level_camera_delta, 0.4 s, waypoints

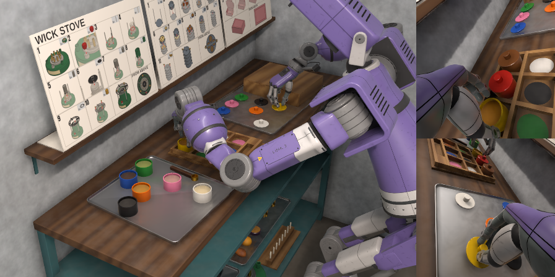R 280 883 1778, 0 100 0, -96 0 -29, 10, tips 15 35 125, 24 59 126, 6 61 126, -10 40 66. L -67 867 1480, 0 100 0, 26 0 -97, 55, tips 15 -11 124, 24 -81 125, 6 -82 125, -10 -43 56. Base. Camera 924, 0 51 86, 100 -1 0

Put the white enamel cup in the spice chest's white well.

R438477449500500500490t502514495i499495498m500492497r500500495 L515482427500500500508t500504500i500495500m500496500r500502508 B500500500
